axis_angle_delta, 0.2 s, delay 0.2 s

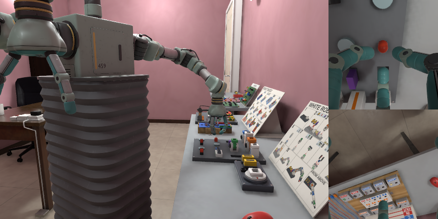R 330 -379 349, 0 0 -100, 49 87 0, 142, tips 0 -82 147, 71 41 147, -71 41 147. L 334 505 73, 0 0 -100, -82 57 0, 30, tips 0 23 146, 20 -12 146, -20 -12 147. Base. Camera 763 -602 413, -56 81 -18, 82 57 -2

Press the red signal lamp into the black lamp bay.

right position: -0.1 0.0 0.0; rotation: 0.87 -0.47 -0.16 0.1
left position: -0.1 -0.1 -1.5; rotation: 0.48 -0.13 0.87 0.1; gripper: 3.0; thumb: 0.0 0.0 0.0; index: 0.0 0.1 0.0; middle: 0.0 0.0 0.0
base: 0.0 0.0 0.0
